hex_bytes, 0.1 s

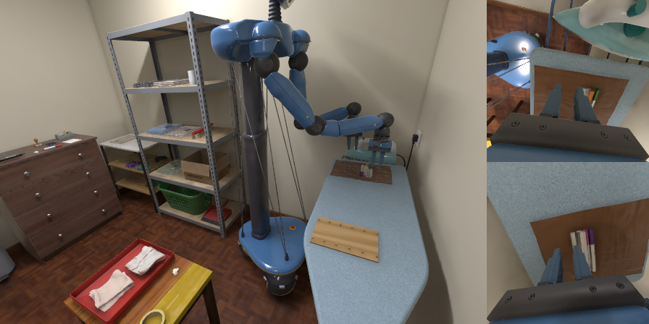R 643 515 1015, 0 100 1, -87 0 50, 23. L 603 493 1200, 7 100 -4, 87 -8 -49, 27. Base. Camera 1476, -3 41 91, 100 8 0

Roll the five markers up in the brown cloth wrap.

83A7C27F6800800800BF77E98DB82D825807800B61800800800
